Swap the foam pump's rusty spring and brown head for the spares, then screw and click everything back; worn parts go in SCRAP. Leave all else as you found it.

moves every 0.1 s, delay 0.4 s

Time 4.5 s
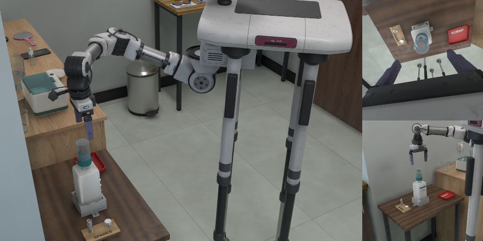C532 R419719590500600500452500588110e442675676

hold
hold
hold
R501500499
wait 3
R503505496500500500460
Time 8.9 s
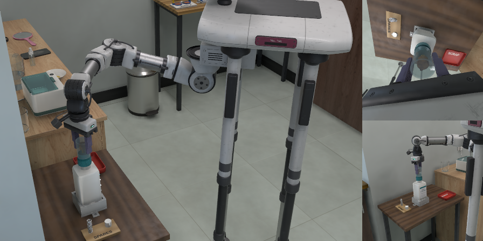C532 R419736587501600500416500554045e438686675

R500477500
R500465500
R499462501
R492466506500502500500
R483478513500504500500
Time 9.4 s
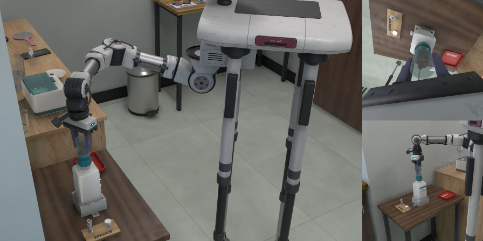C532 R419732587500600500415500553045e438684675

R472497523500506500500
R464516530500508500500
R464534530500509500500
R468546526501510500500e495519518
R475554520501511501500e495521515
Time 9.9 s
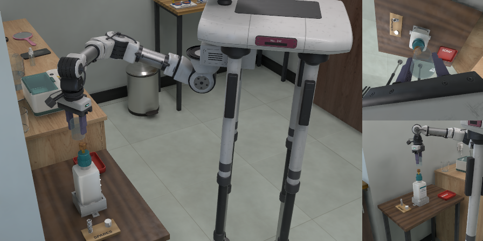C532 R413719593500600500418500557045e440678677

R480557516500511501500
R485560513499512500500
R488561511500512500500
R491561508500511500500
R493561506500510501500
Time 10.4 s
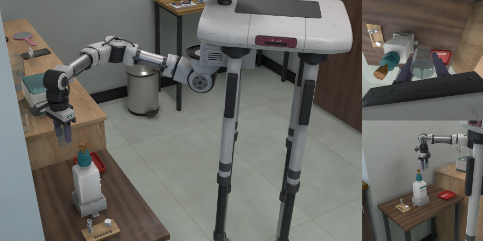C532 R397746606500600500431500573045e437689686

R495562504500510501500
R497561503500509500500
R499552501500506500500
R500540500500504500500
R500525500
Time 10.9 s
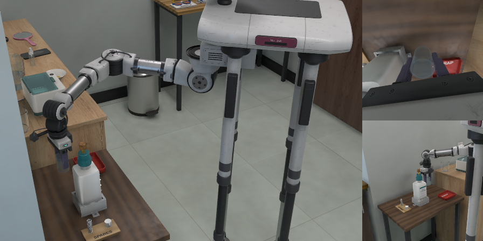C532 R393775609500600500446500584045e435705688

R500513500499500500516
R500505500
hold
hold
hold
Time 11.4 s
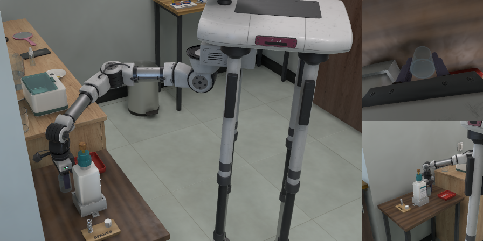C532 R393793609500600500451500587045e435715686

hold
R500491500
R500482500
R500472500
R500465500501501500484
R500454499
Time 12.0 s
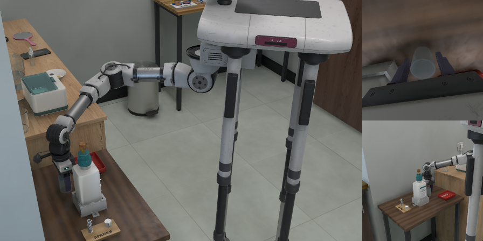C532 R393793609500600500451501587061e435714687

R501445499500500500500
R503441498
R505441496500500500500
R508441492
R511442490
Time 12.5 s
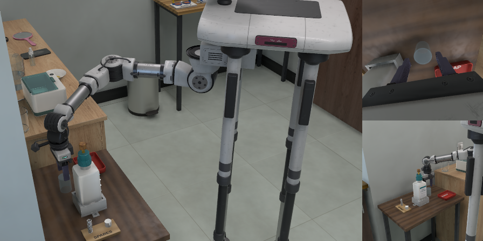C532 R393772609500600500451500587061e436703688

R515444487
R519446484
R525451479
R531458474
R536471470
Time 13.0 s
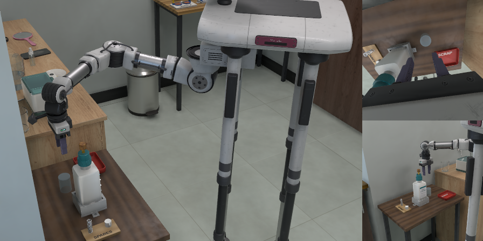C532 R397744606500600500451500587045e438688686

R538485469
R530501475
R519511484
R509511493
hold
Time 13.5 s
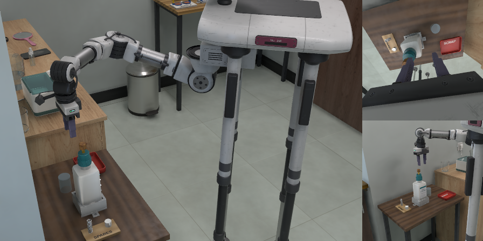C532 R414723591500600500451500587045e440678677

hold
hold
R500513500
R500523500
R499522501
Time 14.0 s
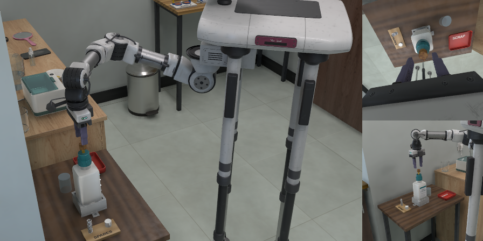C532 R420726587500600500451500587045e440679674

R499513501
hold
hold
R500500500
R500500500500500500472
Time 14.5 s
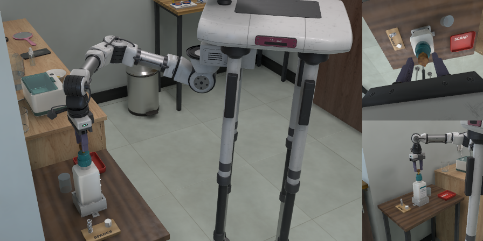C532 R419734587500600500451500587045e439683675

hold
hold
hold
hold
hold
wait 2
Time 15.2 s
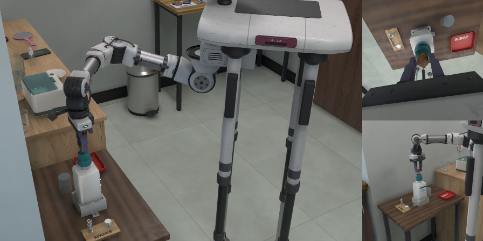C532 R419734587500600500451500587024e438683675

R500498500500500500490
R500496500500503500500
R500496500500519500500
R500495500500536501500e505486499
R500495500500544501500
R501495500500546500500e502495500
R501496500499546500500e499502501
